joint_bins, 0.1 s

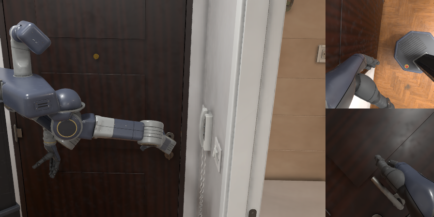R joints 29 77 -118 53 29 39 47, 651 -37 1081, 39 56 -73, 25 70 67, 0, tips 64 96 79, 23 82 105, 5 86 113, -13 82 108, -32 73 94. L joints -68 64 131 128 -50 -80 -74, 176 225 978, -69 0 -73, -73 0 69, 96, tips 15 12 123, 21 -106 124, 4 -106 125, -13 -107 122, -28 -104 102. Torso joints 750. Camera -449 -1213 1769, 67 68 -30, 71 -70 2

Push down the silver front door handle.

128 128 128 128 128 128 128 0 128 128 128 128 128 128 128 128 128 128 127 127 128 127 126 128 128 128 128 128 128 128 255 128 128 128 128 128 128 128 128 128 128 128 128 128 128 128 128
